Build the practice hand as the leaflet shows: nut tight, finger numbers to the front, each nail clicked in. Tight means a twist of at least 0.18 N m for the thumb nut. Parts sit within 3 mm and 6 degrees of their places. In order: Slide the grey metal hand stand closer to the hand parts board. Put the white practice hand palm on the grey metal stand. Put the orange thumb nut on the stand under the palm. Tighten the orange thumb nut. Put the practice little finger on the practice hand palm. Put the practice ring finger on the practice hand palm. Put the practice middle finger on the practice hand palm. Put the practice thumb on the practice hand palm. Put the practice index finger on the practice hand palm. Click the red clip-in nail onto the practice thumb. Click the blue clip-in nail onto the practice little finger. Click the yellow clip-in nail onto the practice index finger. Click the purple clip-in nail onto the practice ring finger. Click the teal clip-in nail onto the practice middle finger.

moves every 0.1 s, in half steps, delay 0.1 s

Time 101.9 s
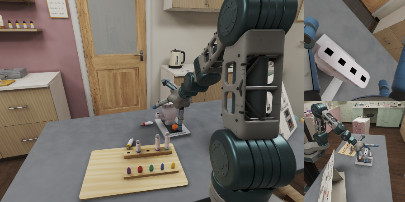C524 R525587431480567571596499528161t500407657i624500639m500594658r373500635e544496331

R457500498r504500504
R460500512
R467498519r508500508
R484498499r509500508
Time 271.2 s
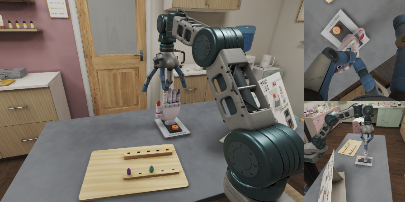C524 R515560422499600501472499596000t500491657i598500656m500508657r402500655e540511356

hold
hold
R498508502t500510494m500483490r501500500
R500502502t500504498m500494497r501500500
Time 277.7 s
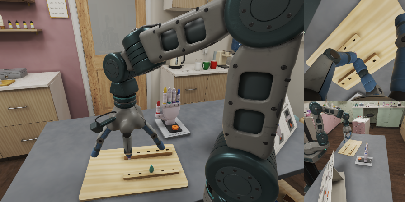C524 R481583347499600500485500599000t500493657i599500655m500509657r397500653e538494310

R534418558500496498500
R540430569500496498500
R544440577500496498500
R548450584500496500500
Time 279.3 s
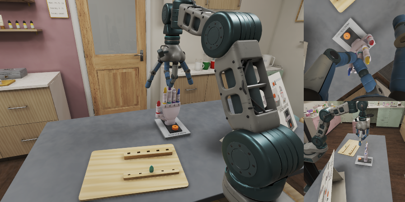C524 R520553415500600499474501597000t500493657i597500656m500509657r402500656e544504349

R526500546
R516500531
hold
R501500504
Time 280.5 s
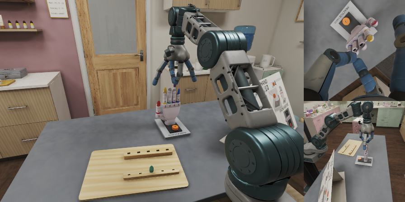C524 R526554425500600500473500596000t500493657i597500656m500509657r402500656e545513360

R502512500
R500510500
R500508502
R498506502
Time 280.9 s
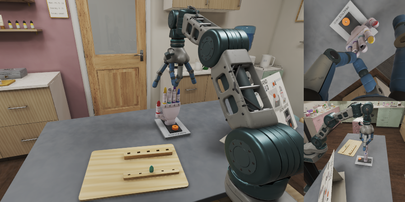C524 R526556425500600500473500596000t500493657i597500656m500509657r402500656e545511359

R500506500
R500506498
R500506498
R500506500
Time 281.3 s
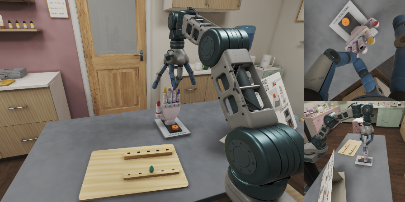C524 R526558425500600500473500596000t500493657i597500656m500509657r402500656e545511358

hold
hold
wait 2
R500504500
R500508500
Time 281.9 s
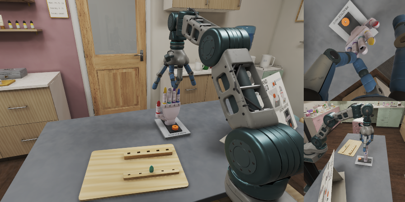C524 R526558425500600500473500596000t500493657i597500656m500509657r402500656e545511358

R500510500
R500512500
R500516502
R500516502
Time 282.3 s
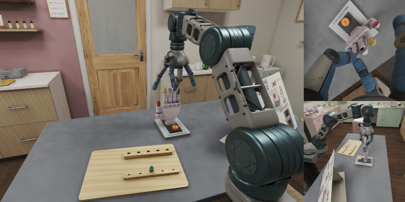C524 R526559425500600500473500596000t500493657i597500656m500509657r402500656e545510358

R500516502
hold
hold
R500508502t500508496m500487493
R500502502t500501499m500498499
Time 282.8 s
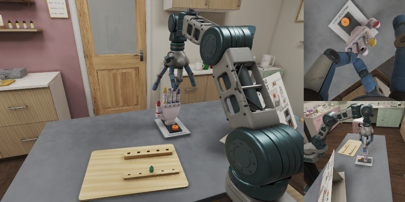C524 R526559425500600500473499596000t500493657i597500656m500509657r402500656e546510357

R500502502t500498500m500502500
R500500500t500496500m500503500
R500494500t500493500i505500498m500505500r495500498
R498484500t500493500i515500491m500506500r486500492
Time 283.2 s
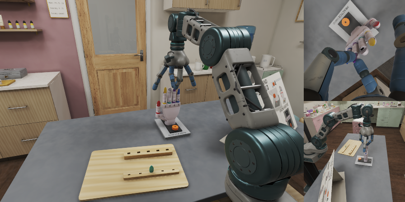C524 R526559425500600500473500596004t500489657i598500656m500512657r401500656e545510358

R496470493t500496500i515500491m500503500r483500489
R494460481500502500500i514500490
R486458460i513500490
R477462437500502500500i510500492r494500495
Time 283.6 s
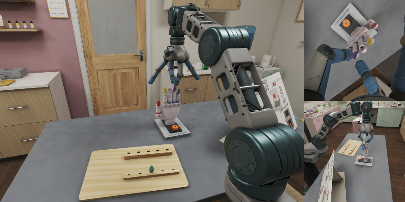C524 R525553423500600500474500597013t500484657i614500646m500516657r385500646e545510358

R471468416500504500500r494500495
R469474404i504500497r495500495
R465482399500504500500r495500496
R465490397
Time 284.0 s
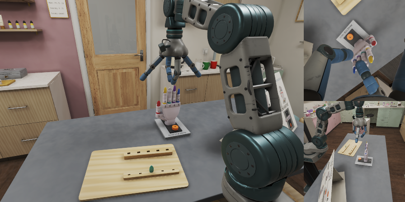C524 R519547405500600501476499597013t500484657i623500639m500516657r379500641e545500342

R465494397498502500500
R465498397498504498500
R463506399498504498500
R465514399
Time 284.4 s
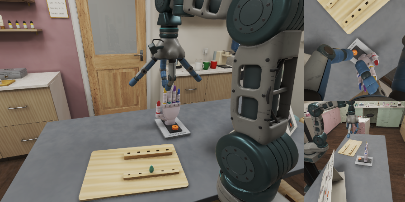C524 R511546383500600501479499598013t500484657i624500638m500516657r376500638e546494323

R466526403498504500500
R467540407
R469556415498504498500
R473570424
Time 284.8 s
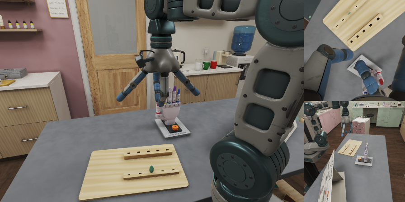C524 R504553363500600501481499598013t500484657i624500638m500516657r376500638e549493308

R479582437500504500500
R484592450
R487598464498504502500
R491598475498504502500
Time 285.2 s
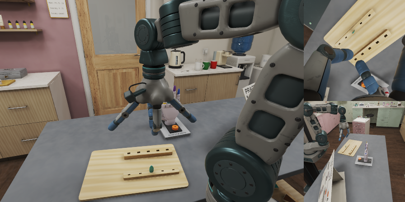C524 R500571351501600501484500599013t500484657i624500638m500516657r376500638e551494301

R495590485
R498578490500502500500
R499560496
R500544498
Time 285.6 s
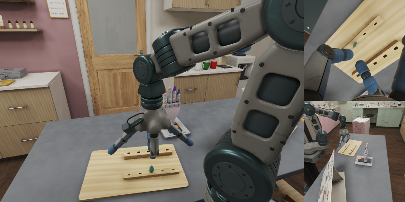C524 R499589347501600500486500599013t500484657i624500638m500516657r376500638e547494303

R500524500
hold
hold
hold
R500520500
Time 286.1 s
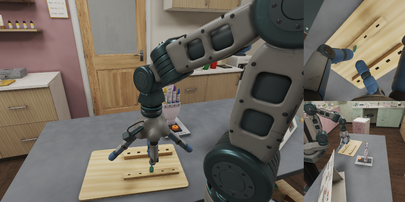C524 R499594347500600500486500599013t500484657i624500638m500516657r376500638e545493305

R500542500
R500546500500502500500
R500536500
R500520500
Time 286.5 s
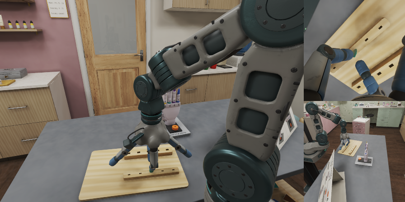C524 R499600348500600500487500599013t500484657i624500638m500516657r376500638e542493308

hold
R500500500
Rt500504500m500496500
hold
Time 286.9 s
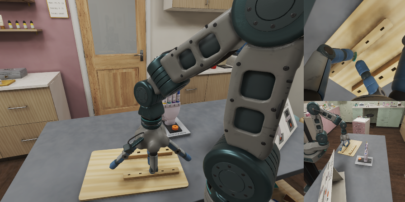C524 R499603347500600500487500599013t500484657i624500638m500516657r376500638e541493309

Rt500504500m500496500
Rt500504500m500496500
Rt500504500m500496500
Rt500504500m500496500
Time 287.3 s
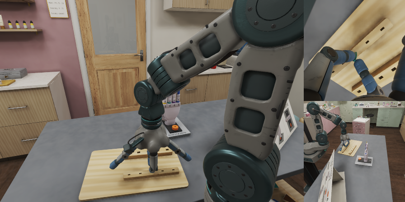C524 R499603347500600500487500599004t500489657i624500638m500512657r376500638e541493309

Rt500502499m500497499
Rt500506496i498500502m500490494r502500502
Rt500511493i494500505m500482488r506500505
Rt500512492i493500506m500480487r507500506
